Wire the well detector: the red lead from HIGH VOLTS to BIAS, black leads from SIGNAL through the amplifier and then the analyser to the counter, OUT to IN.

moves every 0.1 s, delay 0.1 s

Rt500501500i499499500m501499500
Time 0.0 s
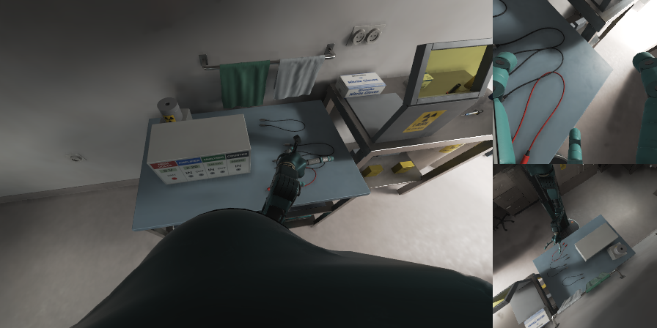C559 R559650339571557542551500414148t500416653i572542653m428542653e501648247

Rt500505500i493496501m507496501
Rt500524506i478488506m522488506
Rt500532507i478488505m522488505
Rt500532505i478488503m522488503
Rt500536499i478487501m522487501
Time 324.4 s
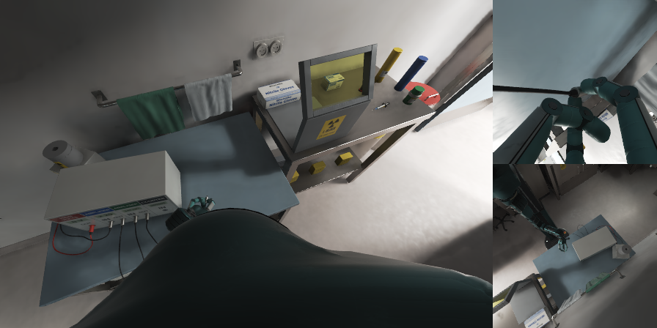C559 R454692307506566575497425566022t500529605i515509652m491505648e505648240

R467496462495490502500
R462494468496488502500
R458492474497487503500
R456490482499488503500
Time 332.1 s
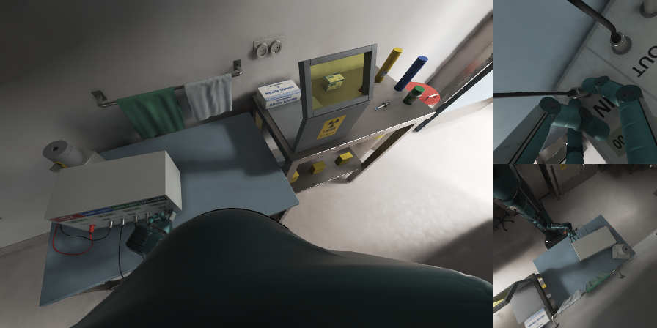C559 R419693298478567571481425564030t500530607i517510653m483510652e490647247

R501500489500504499500
R501501489500504500500
R501501490500503500500
R501500494500502500500
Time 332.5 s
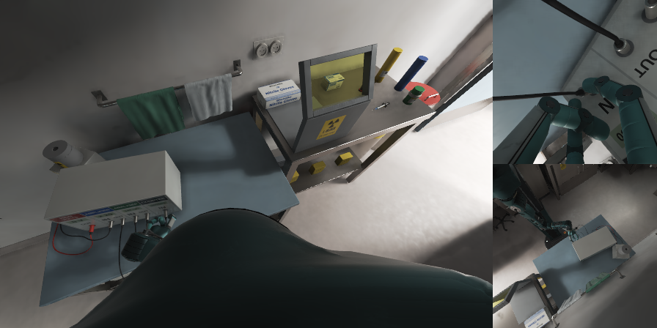C559 R419693293483567572484426565030t500529607i517510653m483510652e490647246

hold
hold
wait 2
Ri492495500m508495500
Ri490494499m510494499
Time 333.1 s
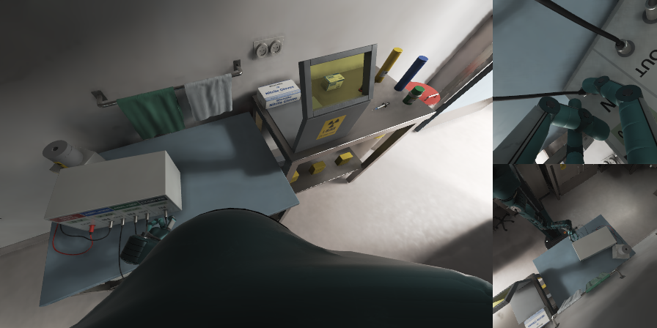C559 R419693293483567573485426565028t500530607i516509653m484509653e490647246

Ri489494499m511494499
hold
Ri495497499m505497499
Ri492496496m507496497
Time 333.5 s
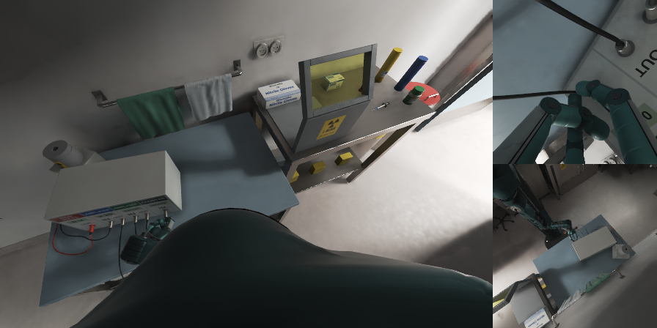C559 R419693293483567573485426565016t500529607i509505653m491505653e490647246

Rt500500499i490494494m510494495
Rt500500498i488493491m512493492
Ri487493491m513492491
Ri486492490m514492490
Rt500500501i484491489m515491489
hold
R500500500
R499500500
R498499500
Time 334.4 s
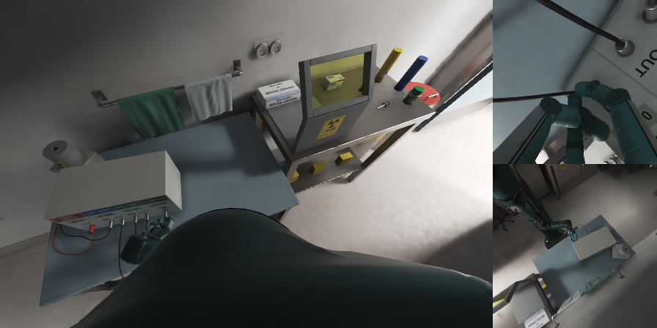C559 R419693293483567573485426565015t500529606i508504652m492504652e490647246

R498499502
R498500504
R498500506t500500499i497498499m503498499
R498500509i495497498m505497498
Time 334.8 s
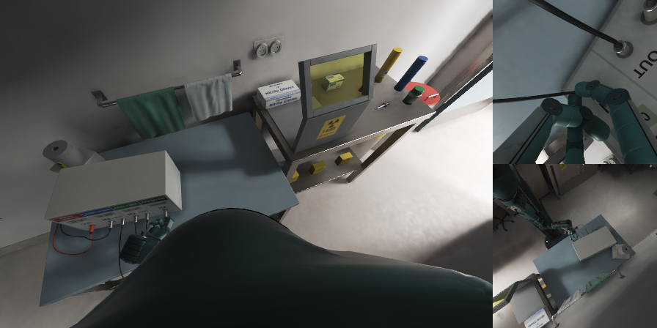C559 R419693294483567572484426565015t500530606i508505652m492505652e489647247

R498500511i493496497m507496498
R497499513t500500501i491495496m509495497
R496499514i489494495m511494496
R496500513i486492493m513493493
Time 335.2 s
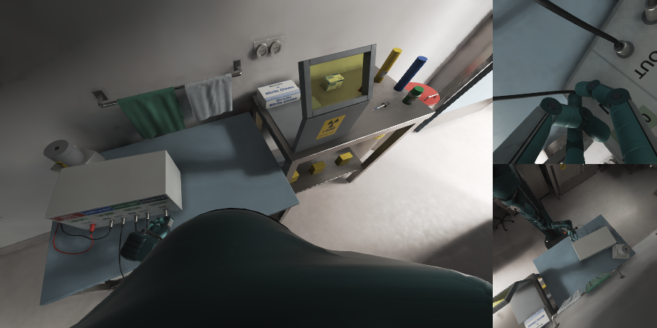C559 R418693296483567572484426565016t500530606i508505653m492504653e488647248

hold
R497501512
hold
hold
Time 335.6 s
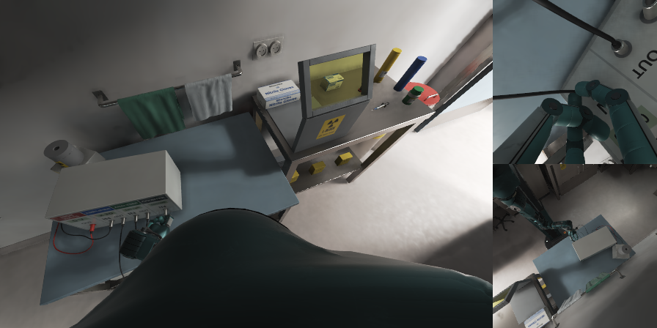C559 R418693296483567572484426565015t500530606i508505653m492504653e488647248

R497499511
R497498510
R497499511
R497499513
R497499514
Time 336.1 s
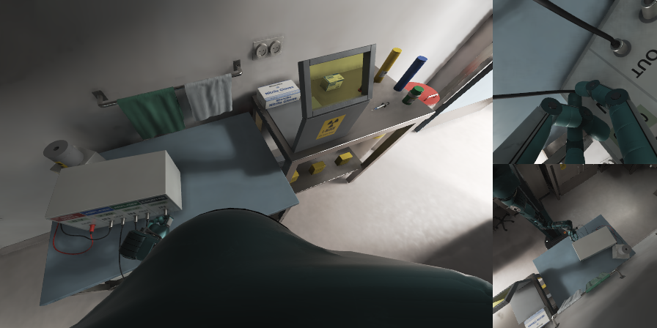C559 R418692296483568572484426566015t500530606i508505653m492504653e488647248

R496499515
Ri496497497m503498497
Ri493496495m505497495
Rt500500499i491495494m507496495
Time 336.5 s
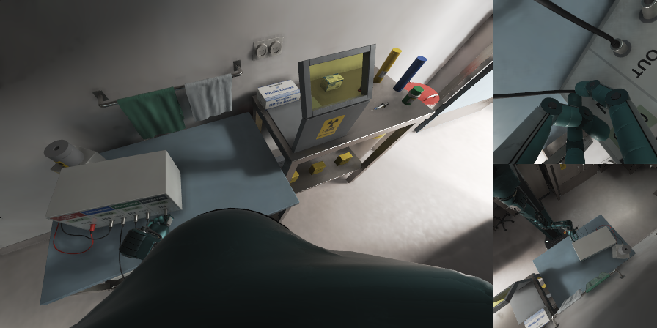C559 R418692297483568572484426566016t500530606i508505652m492505652e487647249

Rt500499498i489494493m510494494
Ri487492493m513493494
R498499509i486492494
R499499504
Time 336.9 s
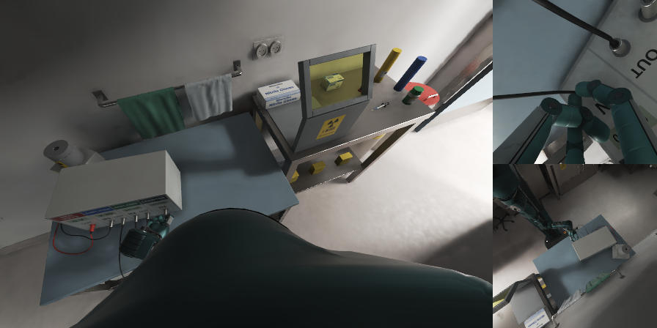C559 R418692297483568572484426566016t500529604i508505652m491505652e487647248

R500500501
R501500498
R502500497t500501502i497498498m504498498
R501501497i495497496m506496497
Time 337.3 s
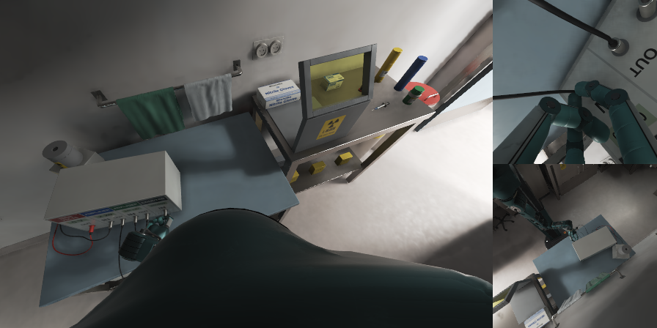C559 R418692294483567573485425565015t500529605i508504653m492505653e489647246

Ri494497495m509495496
Rt500500499i492496494m511494494
Ri491495493m513493492
Ri509505500m491505500
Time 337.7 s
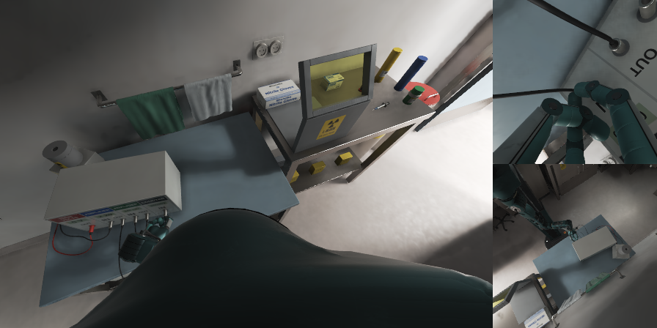C559 R418692294483567573485425565013t500529605i506504651m494503652e489647246

Ri509505500m491505500
R500501501i510506500m491505499
Rt500500501i511506502m489506501
Ri507504502
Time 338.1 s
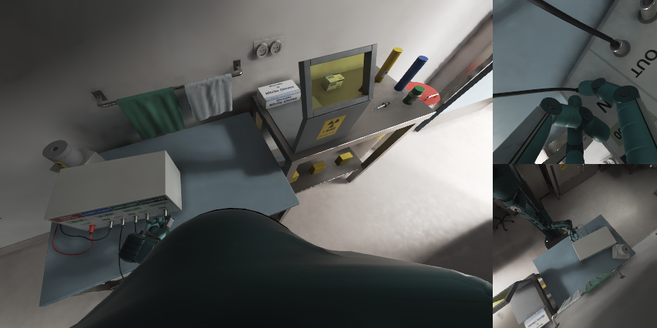C559 R419692294483567573484426565025t500529605i515508650m487508650e489647246

Rt500500501m494503502
Rt500500501
hold
hold
hold
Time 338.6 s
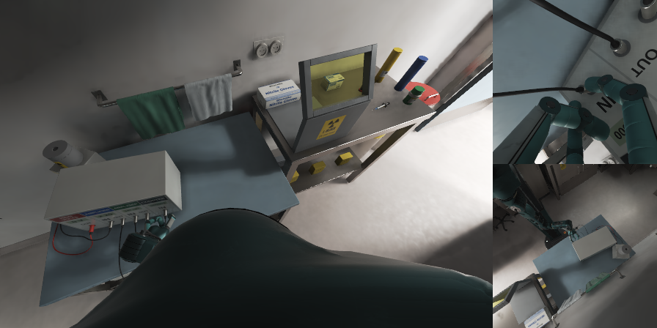C559 R419692294483567573485426565035t500530607i520512652m479512653e489647246

hold
hold
R501484494
R500468488500499501500
R494462484501497504500
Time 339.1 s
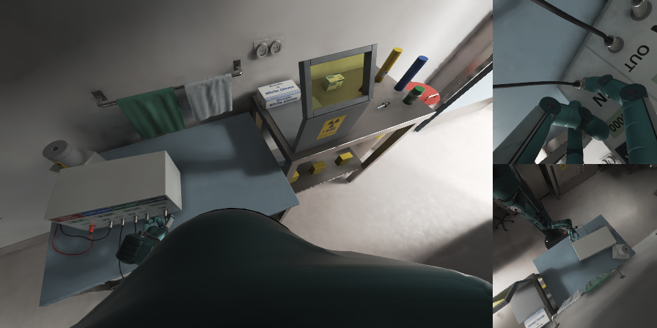C559 R418683290481566572485425565035t500529607i520512652m479512653e489647246

R487461481501495507500
R484462480501494509500
R485466481502493510500
R488472483501494508500
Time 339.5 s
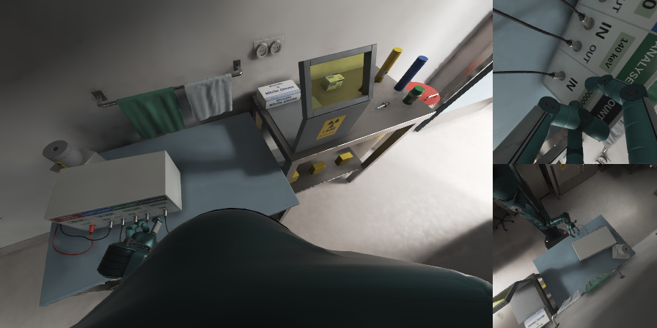C559 R412669283467562571489423562035t500529607i520512652m479512653e488647245

R491477485501495507500
R493482488501496506500
R496486492500497504500
R498492496500498502500
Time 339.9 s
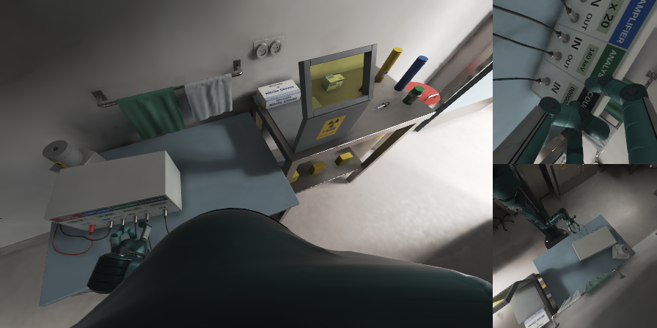C559 R409660277457558569491421561035t500530607i520512652m479512653e488647244

R499498499
hold
hold
R500500500t500495513i510506501m489506500
Rt500482529i516509502m484509502
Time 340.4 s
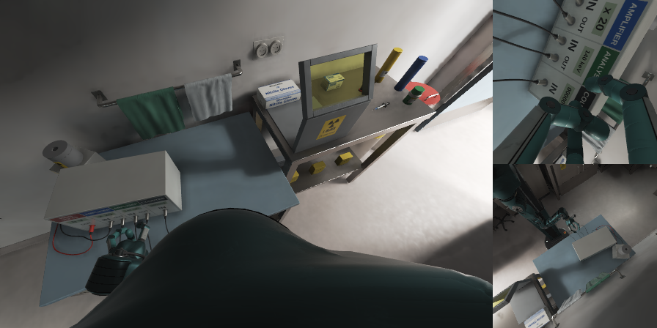C559 R409660277457558569491421561035t500529607i520512652m479512653e488647244

Rt500479530i517510502m483510502
Rt500481518i518510501m483510501
Rt500478514i517510499m484509499
Rt500475514i515509498m485509498
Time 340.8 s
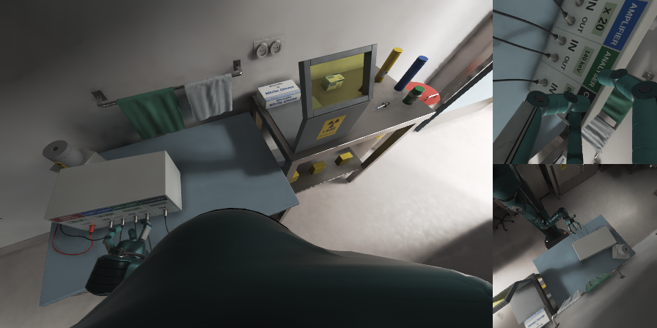C559 R409660277457558569491421561053t500504640i543525654m457525654e488647244

Rt500476511
Rt500485503
Rt500486501
Rt500484501
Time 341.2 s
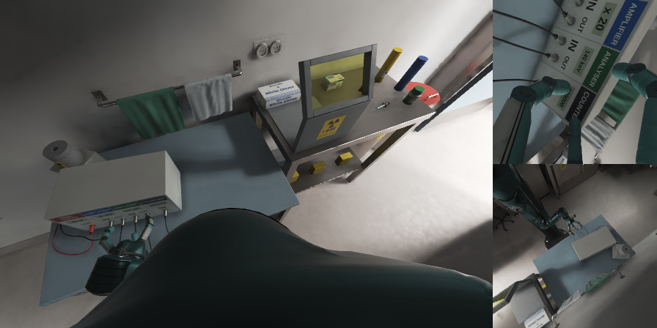C559 R409660277457558569491421561078t500480650i553530652m447531653e488647244

Rt500472504
Rt500471503
Rt500473500
hold
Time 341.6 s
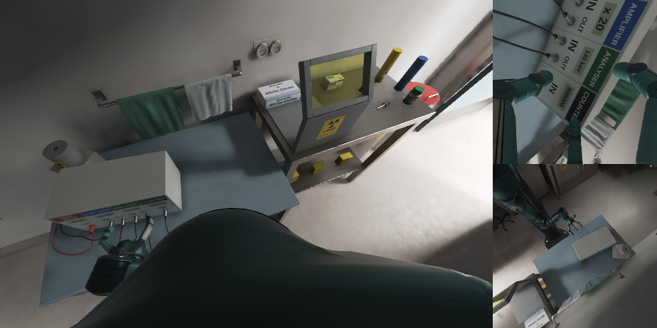C559 R409660277457558569491421561098t500450654i553531652m447531653e488647244

hold
hold
hold
hold
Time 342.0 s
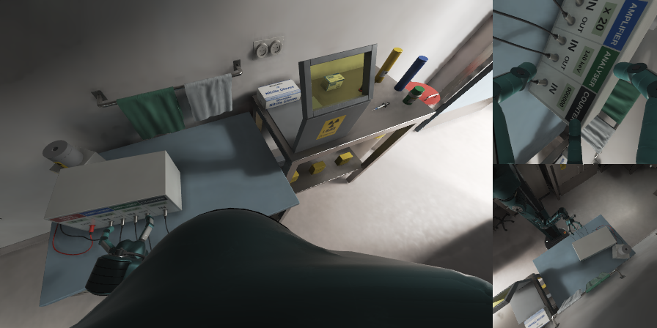C559 R409660277457558569491421561106t500439653i553531652m447531653e488647244

hold
hold
hold
hold
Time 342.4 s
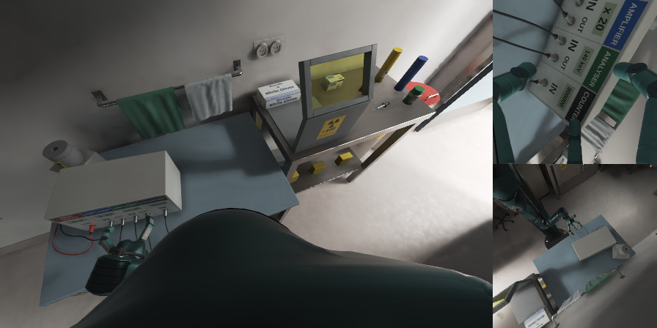C559 R409660277457558569491421561106t500439652i553531652m447531653e488647244

hold
hold
hold
hold
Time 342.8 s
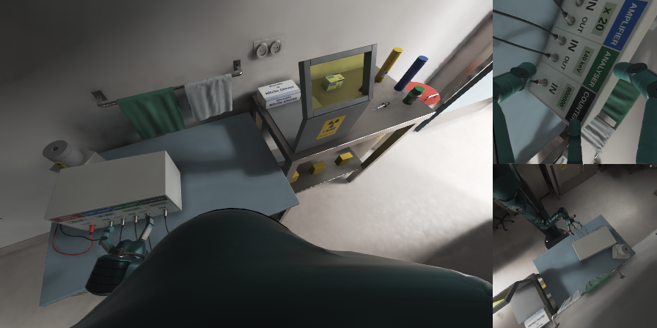C559 R409660277457558569491421561106t500439652i553531652m447531653e488647244

done
